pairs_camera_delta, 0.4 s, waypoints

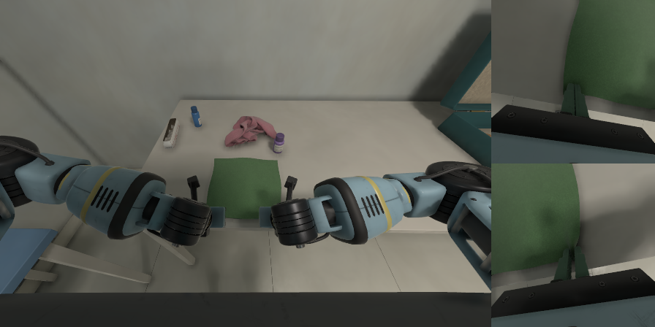R 92 159 503, 2 26 97, 100 1 -2, 8. L -106 159 503, 1 26 97, 100 0 -1, 0. Base. Head 0 49. Camera 501, 0 -66 -75

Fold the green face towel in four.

R: position x=-2 y=+1 z=+1 rotation rx=-0.2 ry=+0.0 rz=+0.0 grip=-1 | L: position x=+2 y=+1 z=+2 rotation rx=-0.5 ry=+0.0 rz=+0.0 grip=+1
